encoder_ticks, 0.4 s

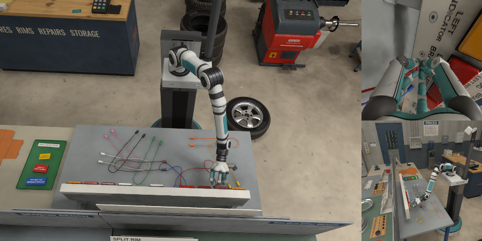R joints -30 63 89 54 -40 10, 755 255 1015, 85 -10 -51, 34 -63 70, 5, tips 0 -16 146, 6 -6 142, 5 5 141, -5 8 142, -15 3 144. Torso joints 895. Base. Camera 1206 5 2393, -55 1 -84, -3 100 4
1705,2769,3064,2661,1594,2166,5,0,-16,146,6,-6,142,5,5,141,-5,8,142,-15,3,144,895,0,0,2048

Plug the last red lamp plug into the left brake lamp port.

1702,2812,3025,2635,1568,2188,0,0,2,135,-9,3,130,-5,-7,131,5,-7,130,8,0,130,895,0,0,2048
